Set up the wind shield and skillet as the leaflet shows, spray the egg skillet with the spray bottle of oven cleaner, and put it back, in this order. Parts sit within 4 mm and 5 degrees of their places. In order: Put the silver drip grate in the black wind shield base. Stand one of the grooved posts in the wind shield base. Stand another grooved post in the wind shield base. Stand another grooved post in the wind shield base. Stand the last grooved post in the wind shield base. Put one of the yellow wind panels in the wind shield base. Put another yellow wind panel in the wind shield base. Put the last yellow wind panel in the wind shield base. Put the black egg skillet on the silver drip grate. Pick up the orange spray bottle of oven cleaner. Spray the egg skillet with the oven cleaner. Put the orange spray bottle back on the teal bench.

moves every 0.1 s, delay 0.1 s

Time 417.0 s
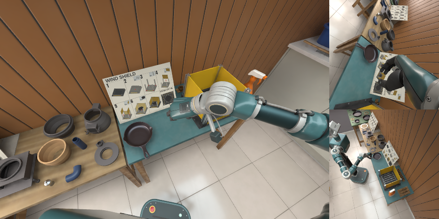C552 R515613330508588547401510498020t515529625i524564626m507565625r490540566l479539560e608568275

hold
hold
hold
hold
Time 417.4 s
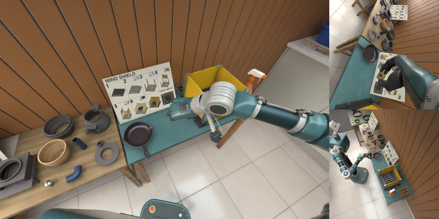C552 R515613330508588547401510498020t515529625i524564626m507565625r490540566l479539560e606568275

hold
hold
hold
hold
Rt500491500i497508500m497508500r499498494l500499495
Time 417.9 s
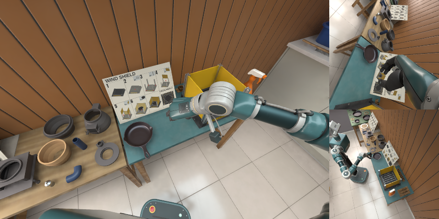C552 R514613330508588547401510498020t515529625i524564626m507565625r490540566l479539560e607568275

hold
Ri497509500r500498494
Ri499509500r500499497
Ri500508500
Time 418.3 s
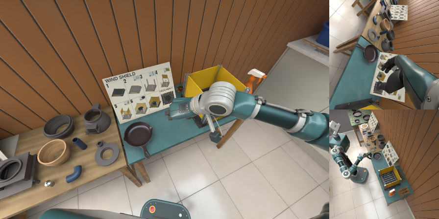C552 R514613330508588547401510498037t515521625i521574626m504572626r490538560l479538555e607568275

hold
Rr500500499
hold
hold
R496501498500504503500
